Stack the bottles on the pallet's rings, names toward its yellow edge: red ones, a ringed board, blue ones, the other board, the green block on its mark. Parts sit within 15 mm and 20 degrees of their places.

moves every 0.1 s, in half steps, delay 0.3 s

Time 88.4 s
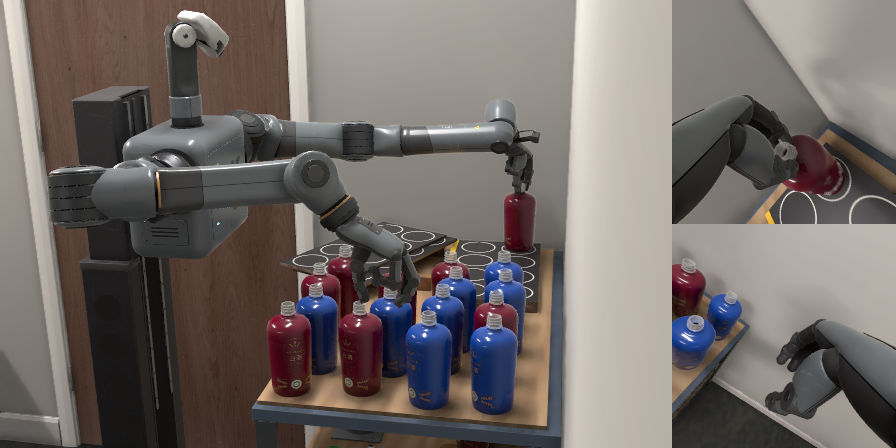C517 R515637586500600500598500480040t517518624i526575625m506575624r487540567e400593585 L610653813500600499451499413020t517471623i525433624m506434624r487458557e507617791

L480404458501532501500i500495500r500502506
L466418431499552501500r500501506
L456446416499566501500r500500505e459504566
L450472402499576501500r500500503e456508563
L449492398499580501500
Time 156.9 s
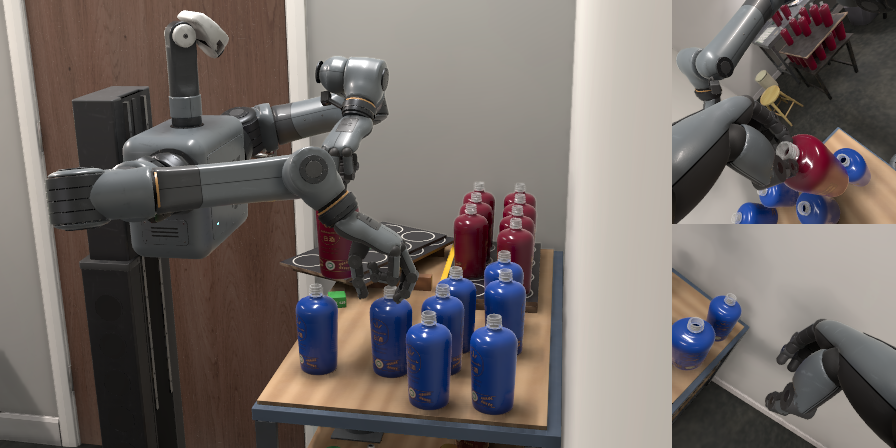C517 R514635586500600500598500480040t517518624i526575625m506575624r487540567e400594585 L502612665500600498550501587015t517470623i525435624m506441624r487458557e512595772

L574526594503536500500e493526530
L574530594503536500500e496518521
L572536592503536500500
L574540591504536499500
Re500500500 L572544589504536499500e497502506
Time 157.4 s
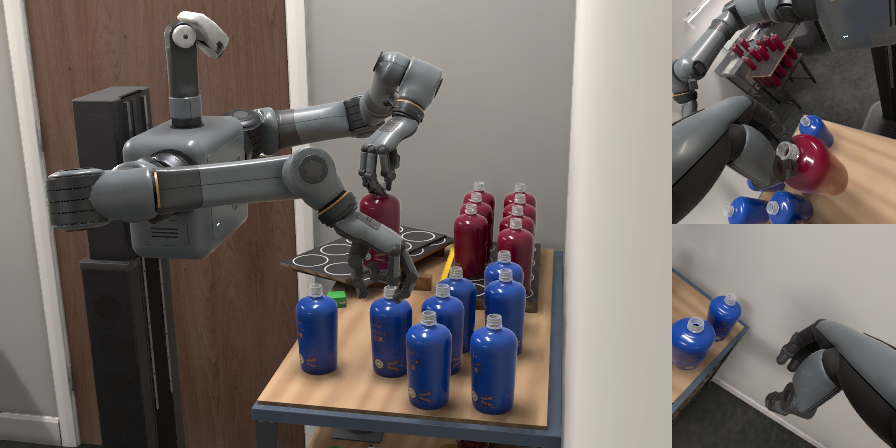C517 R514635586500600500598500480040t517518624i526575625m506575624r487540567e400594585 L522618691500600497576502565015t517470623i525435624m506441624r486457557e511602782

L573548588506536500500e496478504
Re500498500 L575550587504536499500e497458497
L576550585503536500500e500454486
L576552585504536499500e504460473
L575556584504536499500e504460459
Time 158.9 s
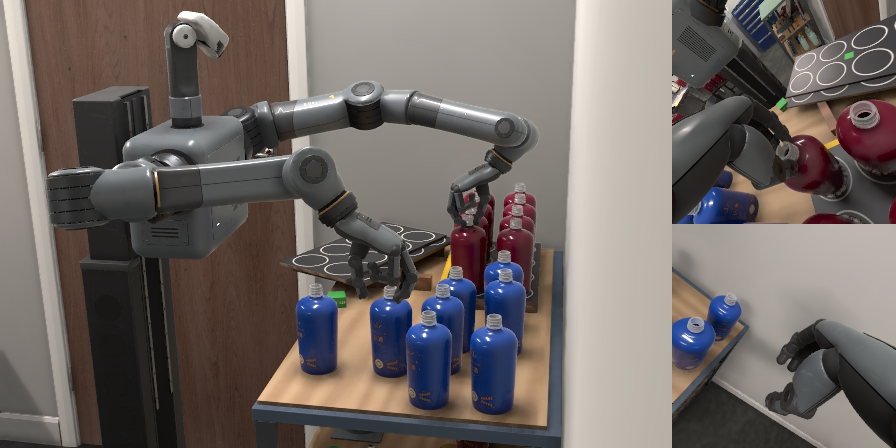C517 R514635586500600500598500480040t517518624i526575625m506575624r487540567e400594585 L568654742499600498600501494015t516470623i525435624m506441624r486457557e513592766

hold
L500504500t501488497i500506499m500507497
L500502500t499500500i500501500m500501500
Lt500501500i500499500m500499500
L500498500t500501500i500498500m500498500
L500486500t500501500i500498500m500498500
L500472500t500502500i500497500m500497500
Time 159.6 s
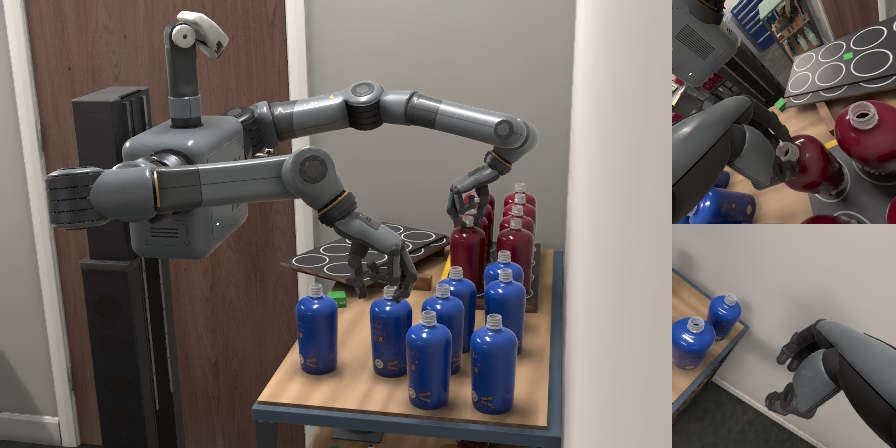C517 R514635586500600500598500480040t517518624i526575625m506575624r487540567e400594585 L568654742499600499600501494018t516472623i525435624m506440625r486457557e513592766

L492456503t500508500i501492500m500488500r500501504e493468507
L482448505t500508500i501490500m500487500r500501505e489454517
L476458505i501493500r500501505e486458526
L477478506i500499500r500501505
L487492504r500501504
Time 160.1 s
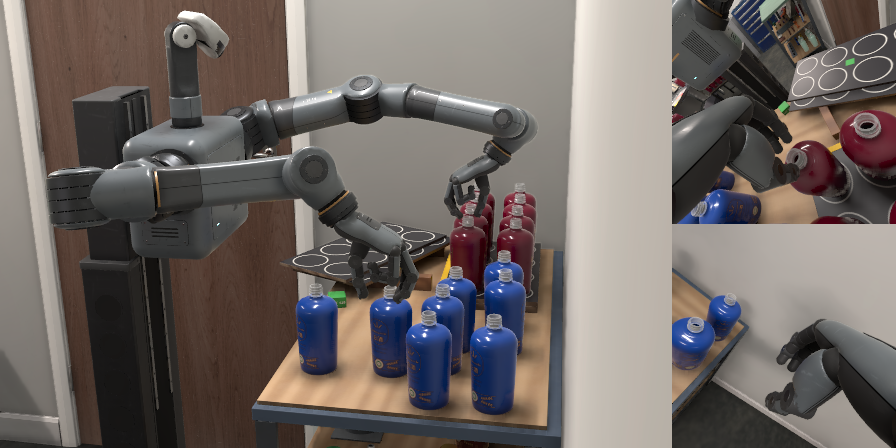C517 R514635586500600500598500480040t517518624i526575625m506575624r487540567e400593585 L567645742500600499600500494034t516479623i526426624m506429625r487458560e511586768

L496498501r500501504
hold
hold
B499500500
B493500500
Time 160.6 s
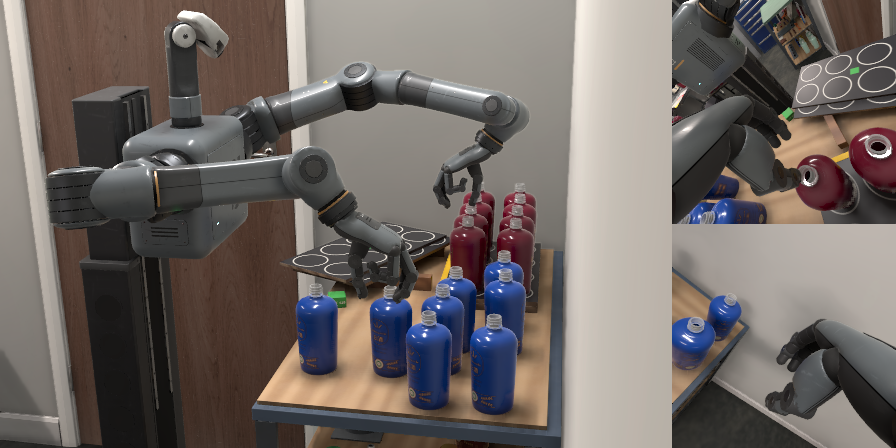C517 R514635586500600500598500480040t517518624i526575625m506575624r487540567e400593585 L563642743500600499600500494039t516481623i526425624m506425625r487460566e509582772

B480500500
B466500500
B455500500
B447500500
B442500500
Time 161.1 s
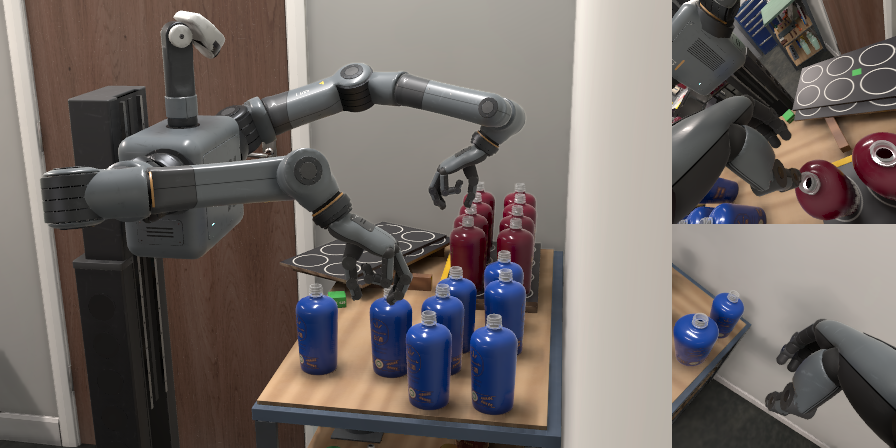C517 R508636587500600500598500480040t517518624i526575625m506575624r487540567e392593587 L557643744499600500600501494039t516481623i526425624m506425625r487460567e501582773

B441500500
B444500501
B451500501
B461500500
B473500500
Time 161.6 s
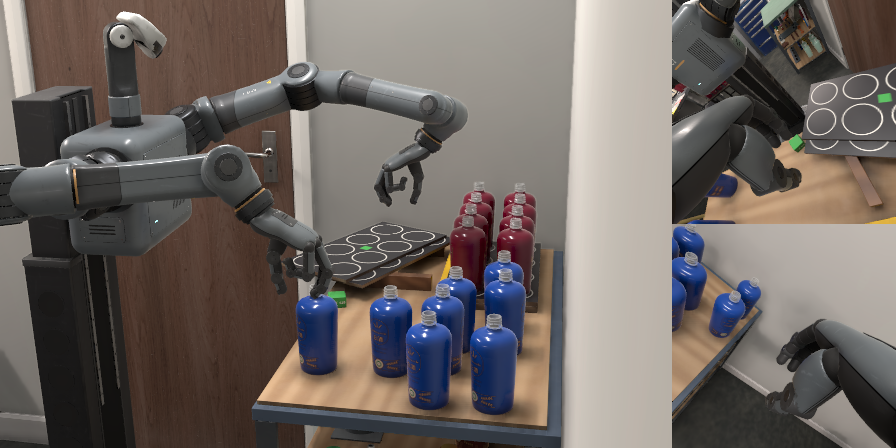C517 R476635594500600500598500480040t517518624i526575625m506575624r487540567e362593593 L525642751500600499600500494039t516481623i526425624m506425625r487460567e471582780

B487500500
hold
hold
hold
hold
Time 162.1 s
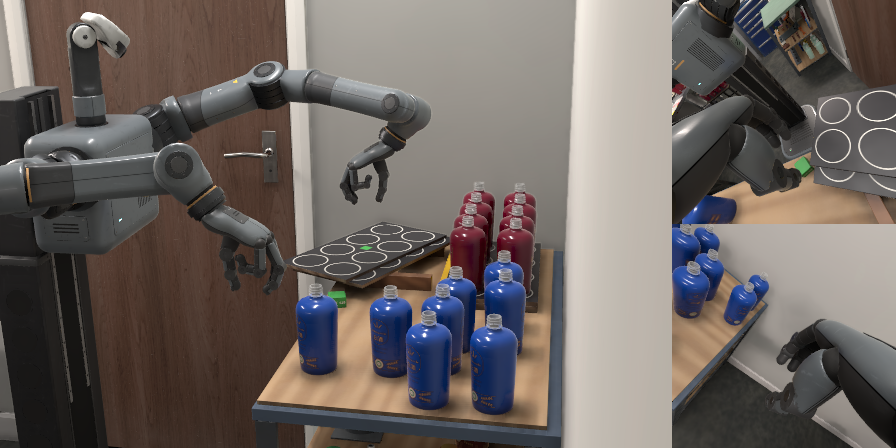C517 R463634597501600500598499480040t517518624i526575625m506575624r487540567e350594596 L512642754500600499600500494039t516481623i526425624m506425625r487460567e459582783

hold
hold
hold
L504504510504498496500t501499500m500502500
L503506525510494490500t501495500i500504500m500505500
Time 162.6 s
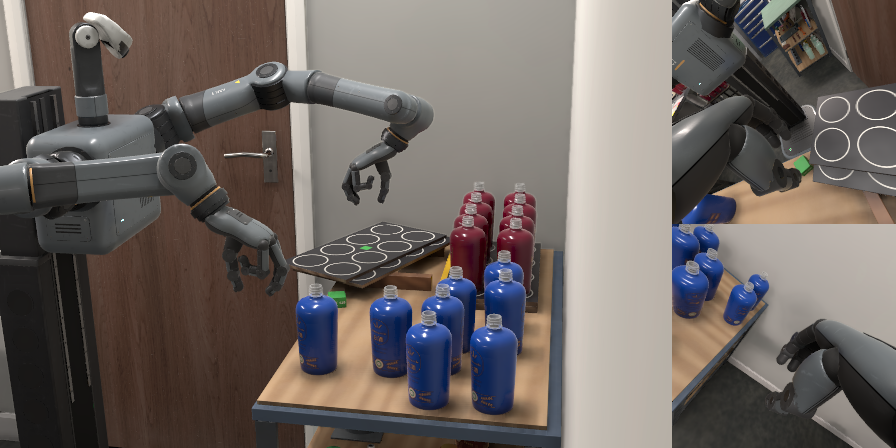C517 R464635596500600500598499480040t517518624i526575625m506575624r487540567e350593596 L513642754500600499600500494039t516481623i526425624m506425625r487460567e459582782

L505510547520488483500m500505500
L509516565528482474500t500496500i500504500m500504500
L514524583538476467500i500501500e477472541
L517526597545474463500t501490498i500504499m500505498r500500498e478474537
L519526602546474461500t500499500i500501500m500502499r500501500e479480533
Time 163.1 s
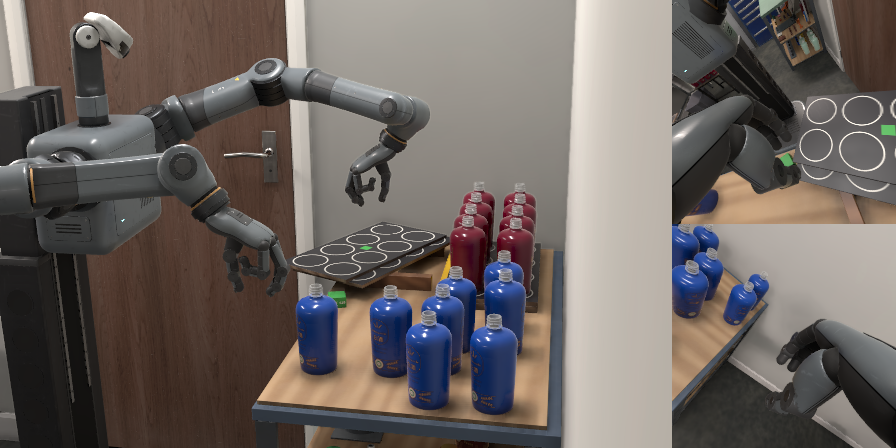C517 R464635596500600500598500480040t517518624i526575625m506575624r487540567e350593596 L515645763512598514599487502031t517477623i526429624m506430625r487460567e456579789

L517526603546474461500t501492498i500504499m500505498r500500498e483488529
L517526606546474458500t499504501i500500501m500498501r500500501e486498531
L519526607546476455500e488514538
L516522607545478451500e484526551
L514518609542482446500e478532563
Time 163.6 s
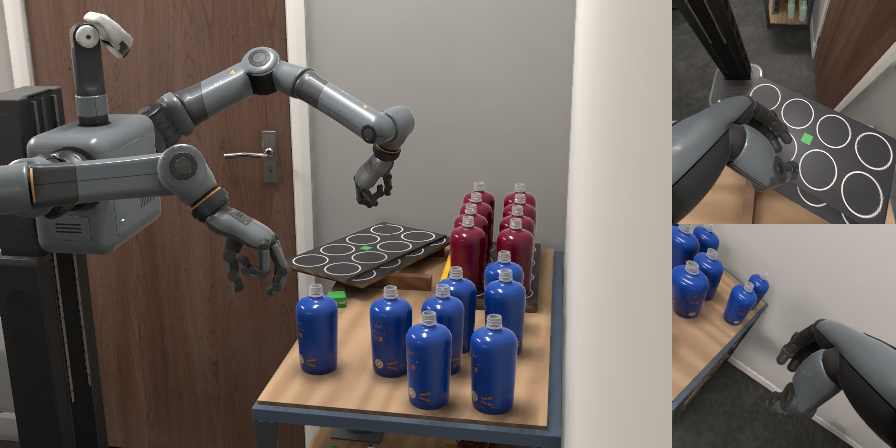C517 R464635596500600500598500480040t517518624i526575625m506575624r487540567e350593596 L521651793536573558585448512020t518470622i525432624m506434623r487460565e452575798

L510514605537488441500t500501500m500499500e471534567
L506510600534494439500e463540573
L501506593529502436500e453538574
L497506583524510435500e446534570
L487506568519520435500e437532567
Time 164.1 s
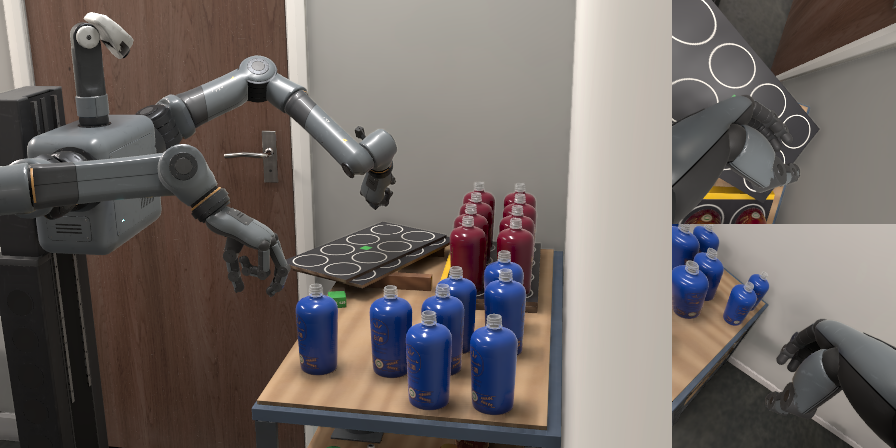C517 R464635596500600500598500480040t517518624i526575625m506575624r487540567e350593596 L526654823551522583545411497028t517475623i525431625m506431624r487460567e445584815

L480504553513530438500e425526566
L469504534509538442500e420522559
L461506515503546448500e417516551
L449512492498556456500e414510542
L440518475495562468500
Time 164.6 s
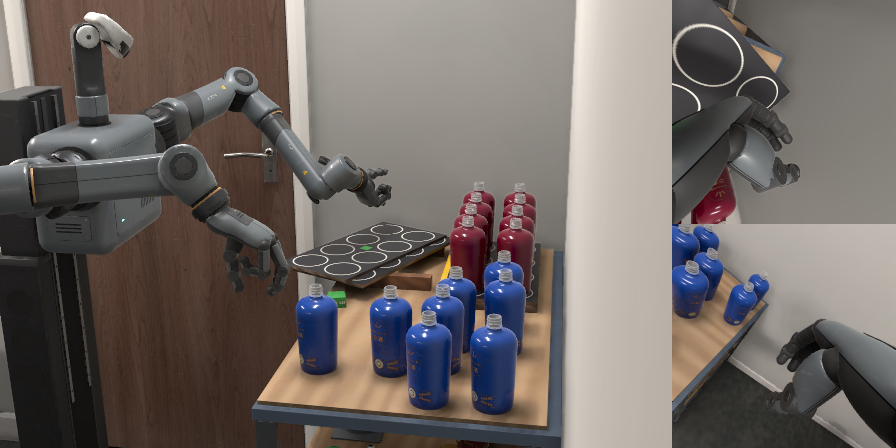C517 R464635596500600500598500480040t517518624i526575625m506575624r487540567e350593596 L523654840565475572484403481028t517476623i525431625m506431624r487460567e427591833

L429524461493566482500
L421532452493566493500
L416542449494566506500
L413548455497564514500
L416550469503558523500
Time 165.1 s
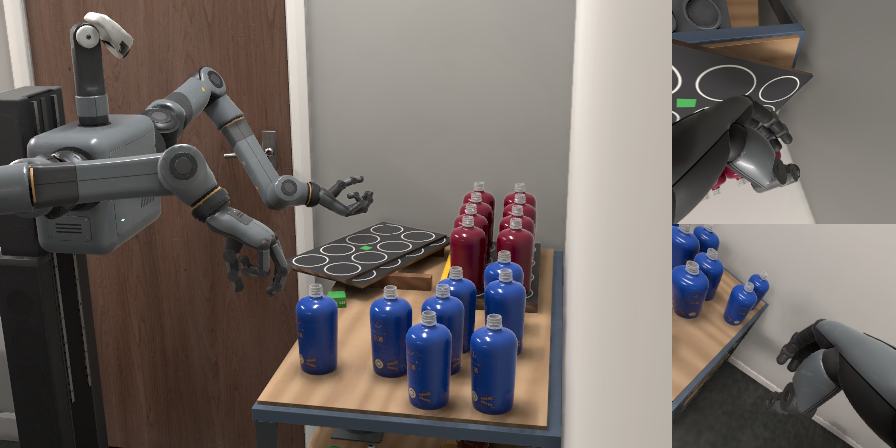C517 R464635596500600500598500480040t517518624i526575625m506575624r487540567e350593596 L507659830586459530455411508028t517476623i525431625m506431624r487460567e405590841

L422552480510552527500
L429554495516548529500
L434554508523546531500
L448552525529540531500
L467546532532534528500
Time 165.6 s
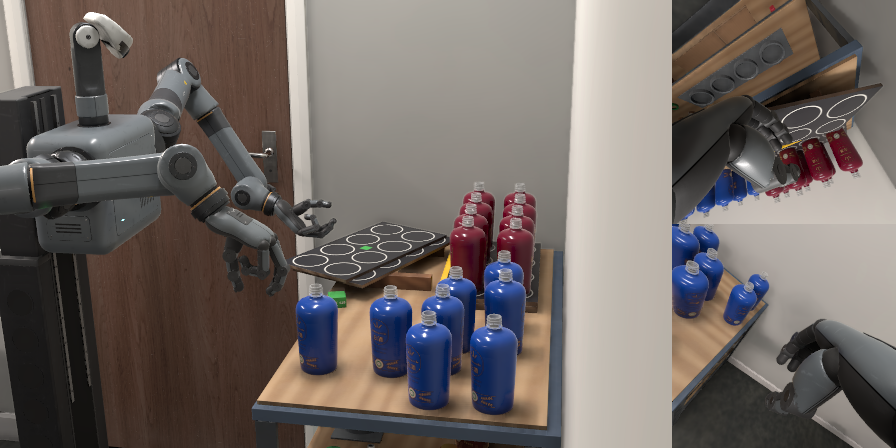C517 R464635596500600500598500480040t517518624i526575625m506575624r487540567e350593596 L484674820596480480484404521028t517476623i525431625m506431624r487460567e392583841

L495540520527526518500
L518534504520518511500
L530524490511510505500
L528512485
L518504490
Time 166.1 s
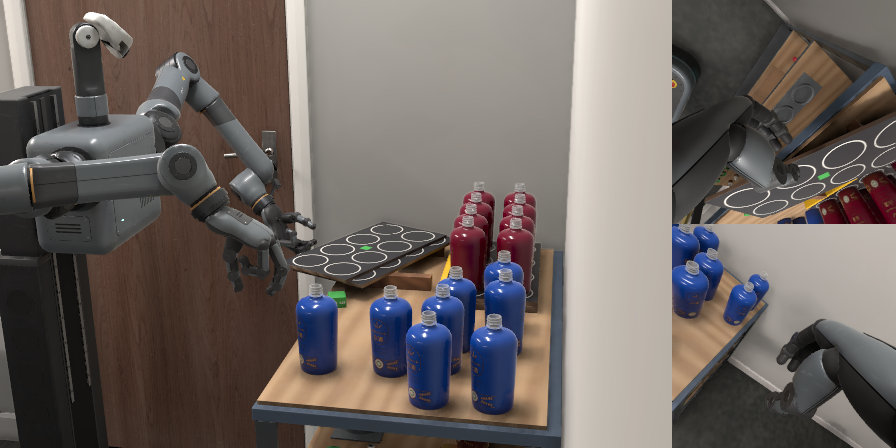C517 R464635596500600500598500480040t517518624i526575625m506575624r487540567e350593596 L478688824587508452508400498028t517476623i525431625m506431624r487460567e395582840

hold
hold
hold
L511500494500500497500
L524502487497502494500t500497500i500503500m500502500
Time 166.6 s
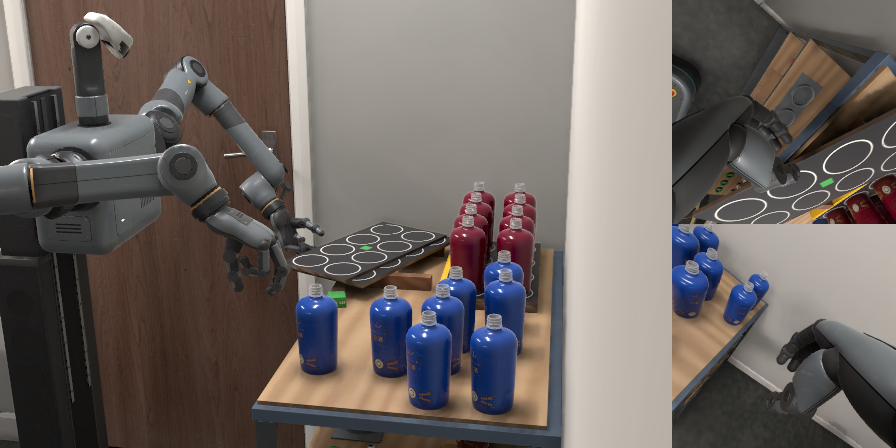C517 R464635596500600500598500480040t517518624i526575625m506575624r487540567e350593596 L481689821586509451508400496028t517476623i525431625m506431624r487460567e398583841

L534504483496502493500m500501500
L535504481494500492500t501486497i499508498m500506498r500500498
L532502481496500490500t500497500i500502500m500503500r500500501
L527500484497500492500t501491498i500506499m500505499r500500499
L515500490t500504501i500498501m500500501r500500501
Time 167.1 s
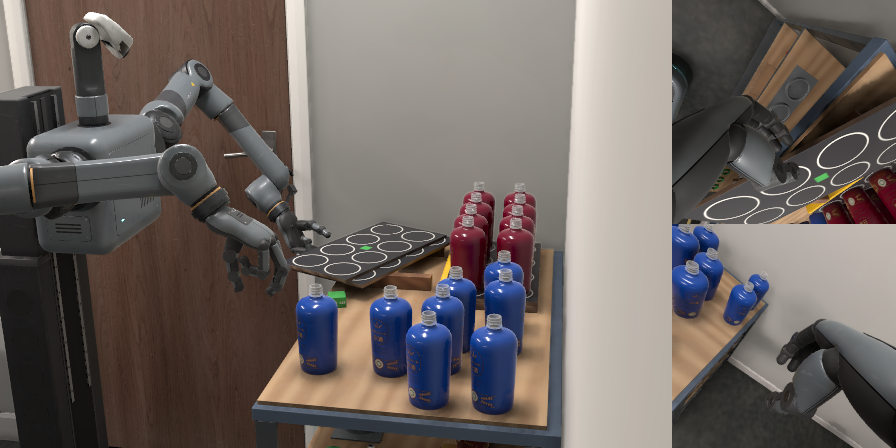C517 R464635596500600500598500480040t517518624i526575625m506575624r487540567e350593596 L488690818586503450503400499020t517471623i525435624m506433624r487460566e402587841

hold
hold
Lt499500501i500503500m500502501
Lt500497501i499505500m500504501
Lt500496500i499506500m500505500
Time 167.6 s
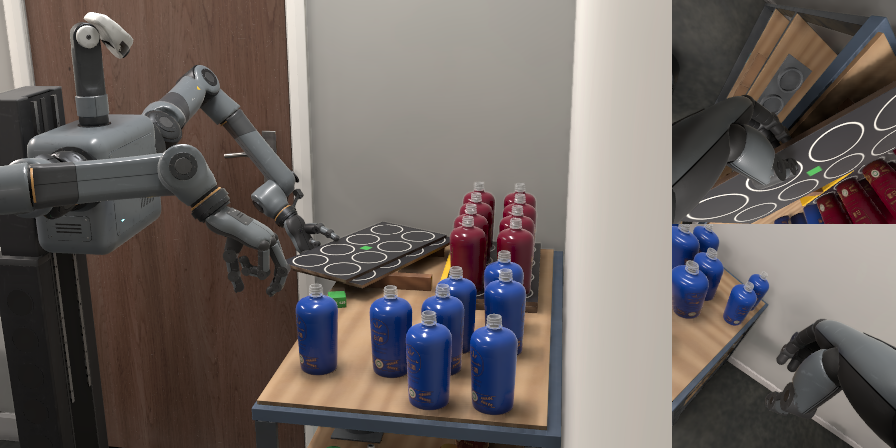C517 R464635596500600500598500480040t517518624i526575625m506575624r487540567e350593596 L492690815587499450499400500017t517470623i525436625m506435624r487460567e405589841

Lt500495500i499506500m500506500
Lt500495500m500506500
Lt500496500i500501499m500501499
Lt500495500i500500499m500500499
Lt501493498i499507498m500506498
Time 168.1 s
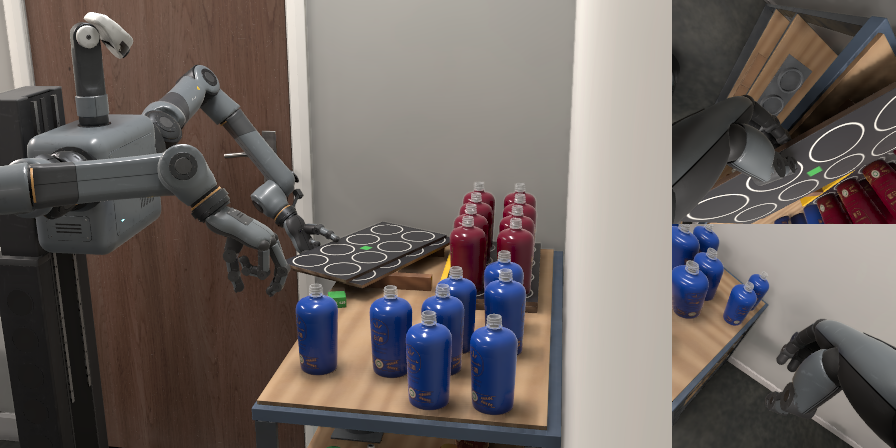C517 R464635596500600500598500480040t517518624i526575625m506575624r487540567e350593596 L492690816587499450499400500006t517465624i524442625m506442626r487460567e405589841

Lt502481493i499514496m500513495r500500497
Lt504470485i498521492m500519491
L500498500499500499500t505467483i498521491m500519490r500500497
L497494500494500494500i498521491m500519490r500500497
L496490499493500487500t505467483r500500497
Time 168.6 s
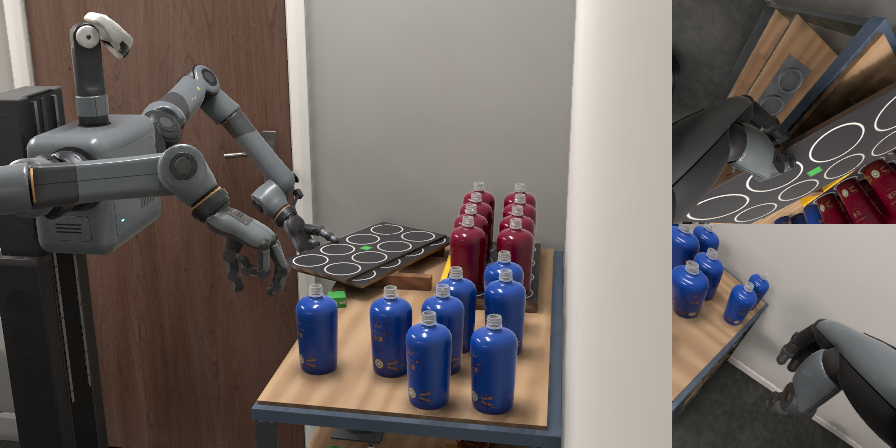C517 R464635596500600500598500480040t517518624i526575625m506575624r487540567e350593596 L492690815587499450499400500002t517462624i524443625m506443625r487460564e405589841

L494486500490500482500r500500497
L493482502488500478500t505466482r500500497
L493476502490500479500
L493472502491500483500r500499497
L492472500493500487500
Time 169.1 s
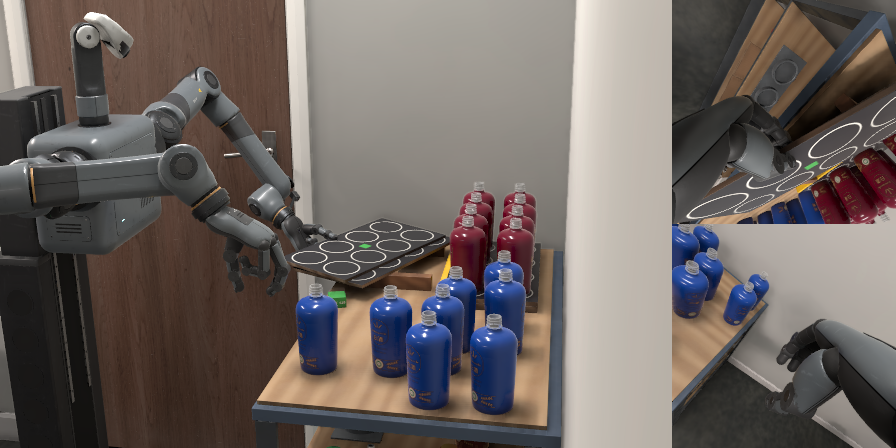C517 R464635596500600500598500480040t517518624i526575625m506575624r487540567e350593596 L491687816586485451487401508002t516463624i524445625m506444625r487460560e406591842

L493476499493500487500
L496484499t506464481i499518492m500517491r500499499
L500494500497500494500
hold
hold
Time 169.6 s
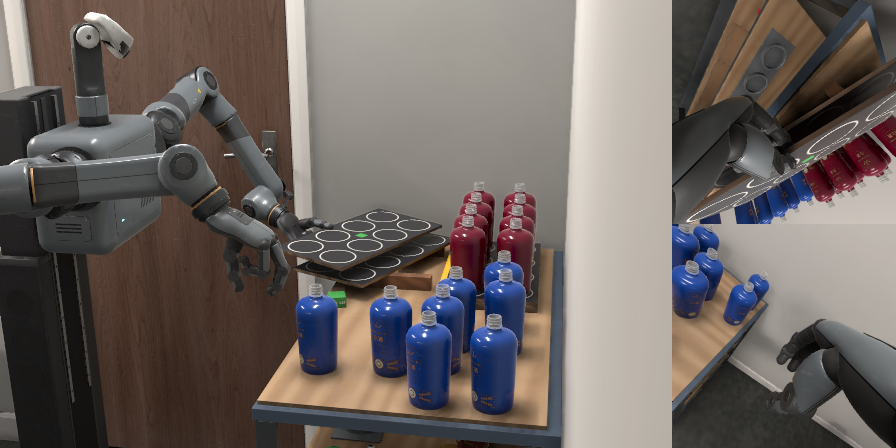C517 R464635596500600500598500480040t517518624i526575625m506575624r487540567e350593596 L489681816584474452477404513003t516464624i524445625m506444624r487458557e404590842

L499496499
hold
L496490496499498496500
L491478492497492494500
L486458483497486494500
L483436472497478494500t506463481m500516492r500499500
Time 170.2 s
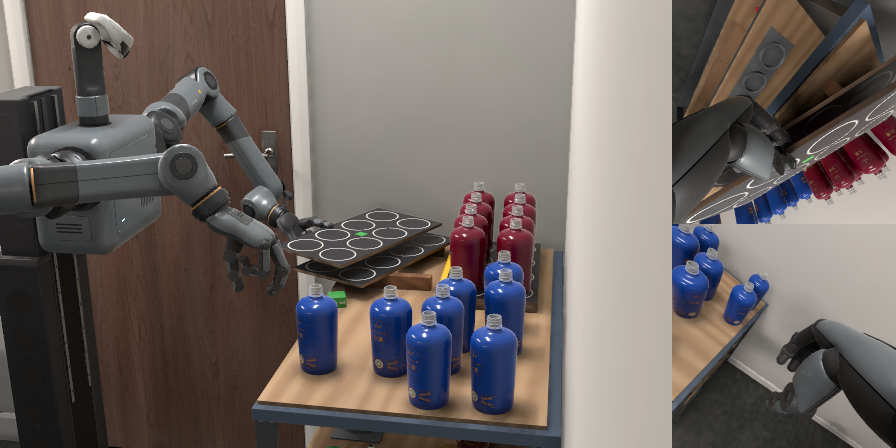C517 R464635596500600500598500480040t517518624i526575625m506575624r487540567e350593596 L489680816584473452477404513003t516464624i524445625m506445624r487458557e404590842

L488420463497474494500e438458492
L499414460497474494500
L516414457497476494500
L532418459499478496500
L547426460499480496500
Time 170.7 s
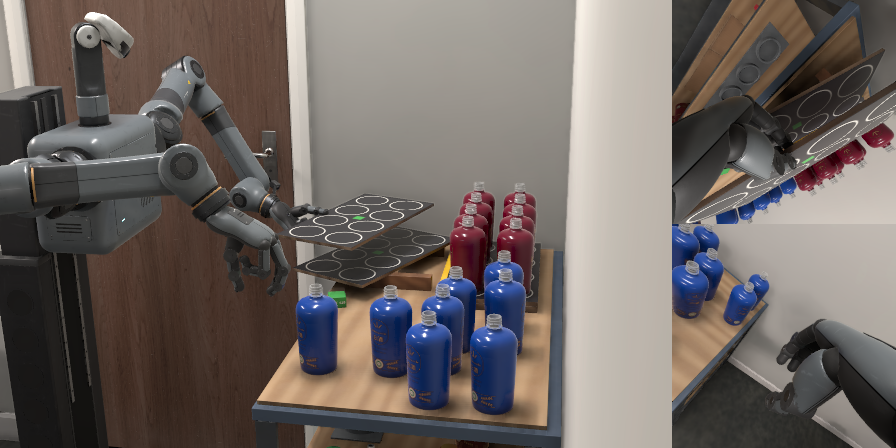C517 R464635596500600500598500480040t517518624i526575625m506575624r487540567e350593596 L486665810590471469472404510003t516464624i524445625m506445624r486457557e390580840

L562438459500484494500
L574452461500488494500
L584466465499490496500
L590478468500492497500
L593484470500494497500
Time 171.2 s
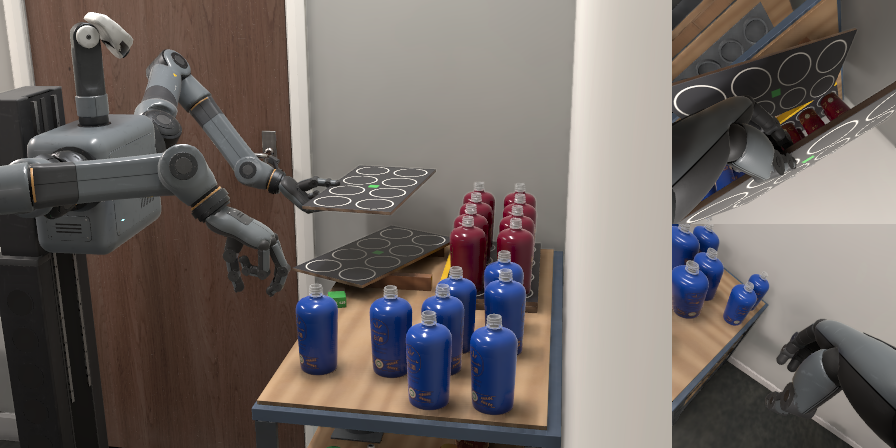C517 R464635596500600500598500480040t517518624i526575625m506575624r487540567e350593596 L498646800594470487470405504003t516464624i524445625m506445624r486457557e391581840

L594488472
L594494472500496494500
L593498473
L594500475500498497500
L596502476500498497500
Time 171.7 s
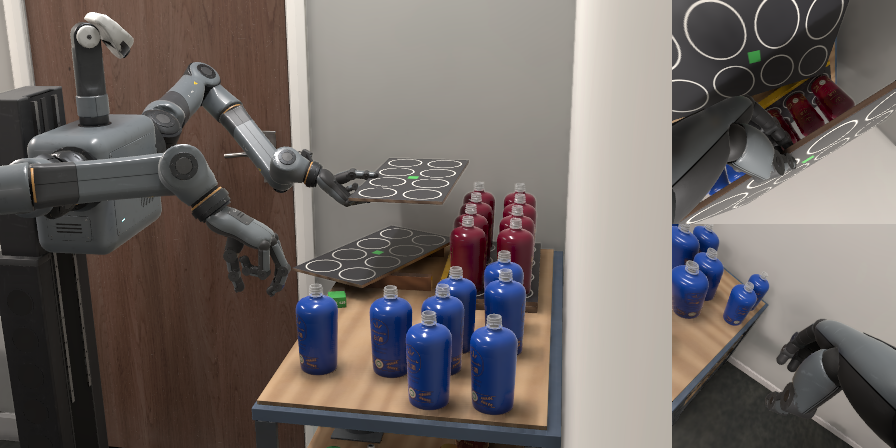C517 R464635596500600500598500480040t517518624i526575625m506575624r487540567e350593596 L523641791595470492470405503003t516464624i524445625m506445624r486457557e412591840

L594504475e579530462
L594506475500498497500
L593510476
L582516479501498499500t507463481m500515493
L565522485501498499500
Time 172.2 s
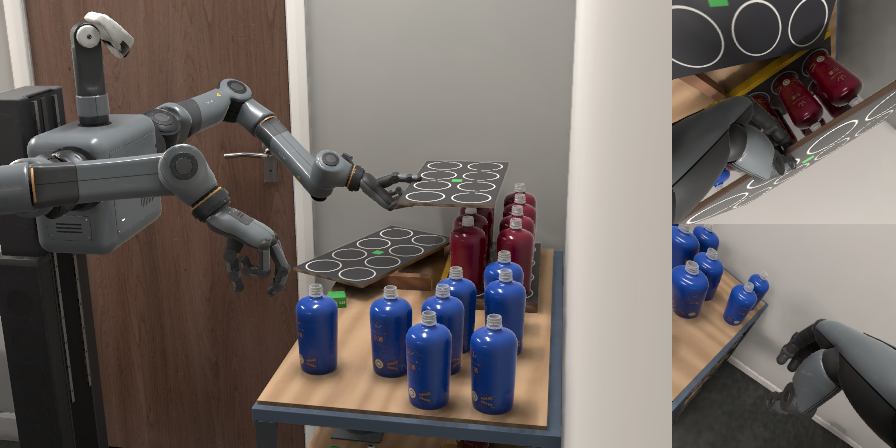C517 R464635597500600500598500480040t517518624i526575625m506575624r487540567e350593596 L549643784595470494470405503003t516464624i524445625m506445624r486457557e433600831

L539522491501498499500
L517518497
L504512501500500497500
L499508501
L497504500
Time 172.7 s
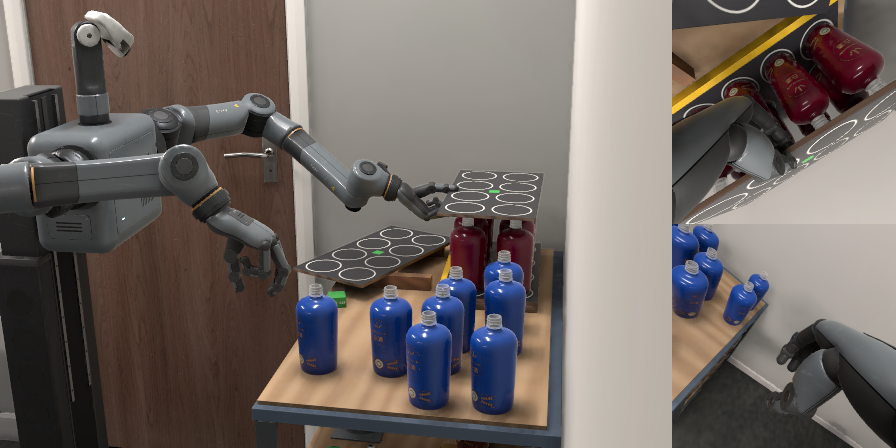C517 R464635596500600500598500480040t517518624i526575625m506575624r487540567e350593596 L566649779596472495472404501003t517464624i524445625m506445625r486457557e444607822

L499500499501500499500
hold
hold
hold
hold
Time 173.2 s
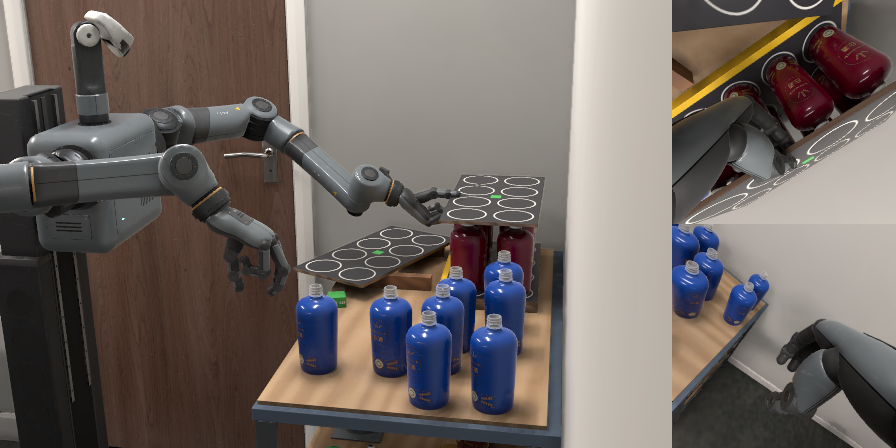C517 R464635596500600500598500480040t517518624i526575625m506575624r487540567e350593596 L566651779596472495472404501002t517464624i524445625m506445625r486457557e444608821

hold
L499494499
hold
hold
L497496500
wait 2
L499498499
L499500499500500500500t504471487i499514495m500511496
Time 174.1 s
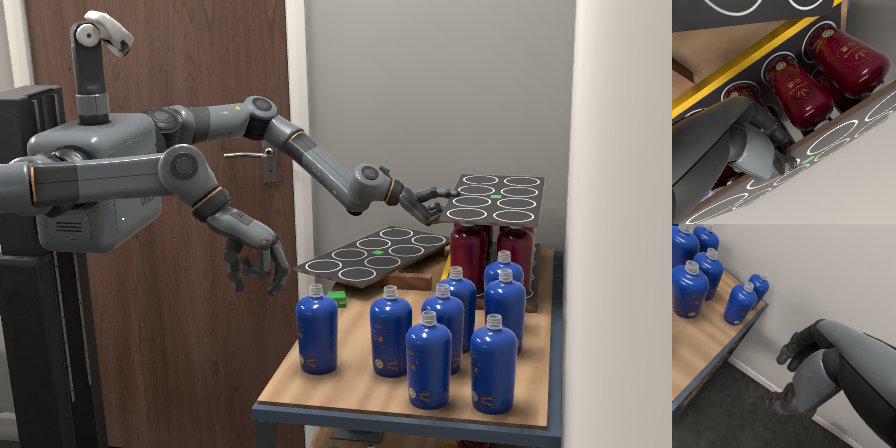C517 R464635596500600500598500480040t517518624i526575625m506575624r487540567e350593596 L566651779596472495472404501002t517464624i524445625m506445625r486457557e444607821

Lt501489497i500505499m500504499
Lt500501500i500499500m500499500
Lt500501500
Lt500501499i500498499m500498499
Lt500502499i500498499m500498499
Lt500505500i501494500m500495500r500501501
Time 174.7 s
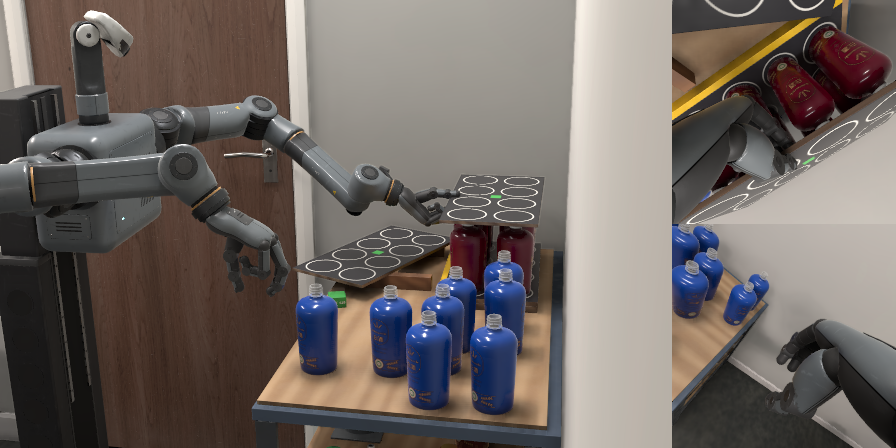C517 R464635596500600500598500480040t517518624i526575625m506575624r487540567e350593596 L566651779596473495473404501006t517466624i524444625m506444625r486457557e444607821

Lt500506500i501491500m500491500r500501505
Lt500504500i501493500m500493500r500503507
Li500497500m500497500r500502507
L497502500r500501505
L484500502i500501500
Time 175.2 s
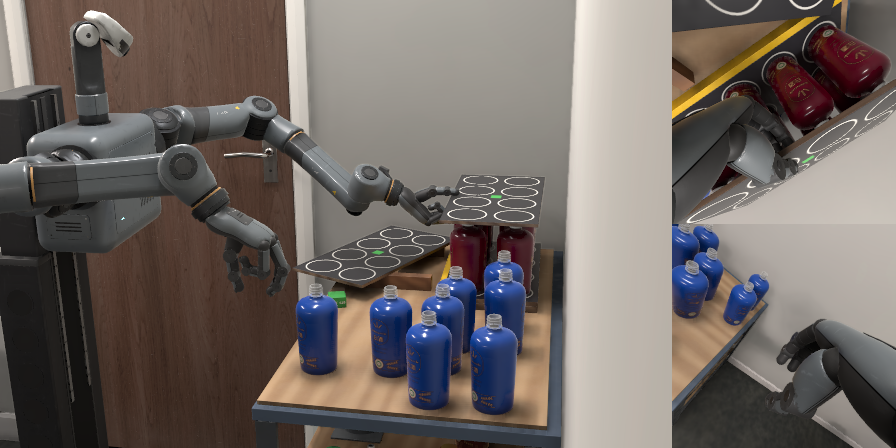C517 R464635596500600500598500480040t517518624i526575625m506575624r487540567e350593596 L566651779596472495472404501019t517471624i525435625m506436625r487458560e444607821

L467498502500500503500t500503500i500498500m500498500r500500502
L443498504500500506500t500508500i501492500m500492500
L425498503500498511500t500509500i501491500m500491500
L425498494495498520500
L437498478488496527500
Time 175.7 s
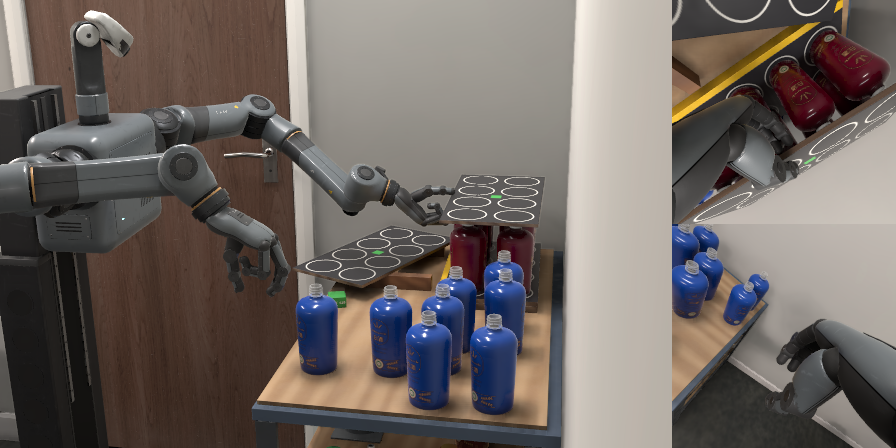C517 R464635596500600500598500480040t517518624i526575625m506575624r487540567e350593596 L561651779596474495474404501024t517473624i525433625m506433625r487460566e440605825

L463502452476492530500
L485508427462488533500
L491510403452484537500
L486512386447480540500e549482450
L474510380448478545500e547486448
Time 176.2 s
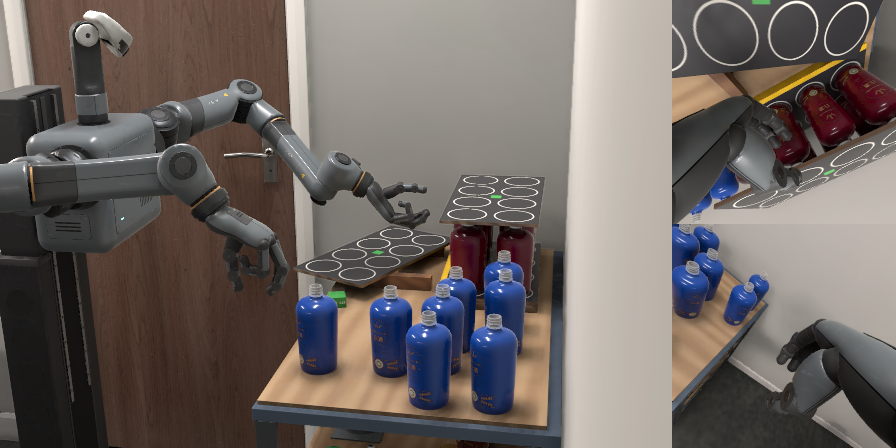C517 R464635597500600500598500480040t517518624i526575625m506575624r487540567e350593596 L545652773600496501496401514039t516481624i526425625m506425625r487460567e437597827

L466506380453476549500e544488446
L454506386458474552500
L445502391461470554500
L440494398464466554500
L436486402467462557500
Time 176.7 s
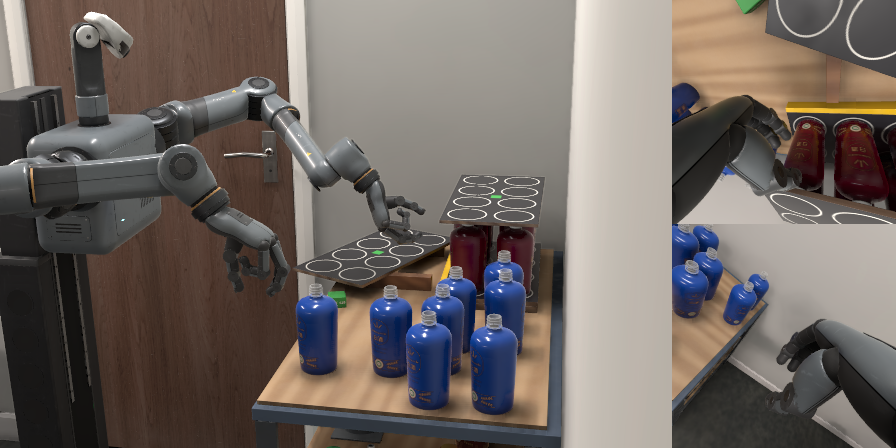C517 R464635596500600500598500480040t517518624i526575625m506575624r487540567e350594596 L537657742591540512526423558040t516481624i526425625m506425625r487460567e449593813

L436474410468456556500e525486449
L441464415471452553500
L448452416471450550500
L456444419468448547500
L468440421468450541500
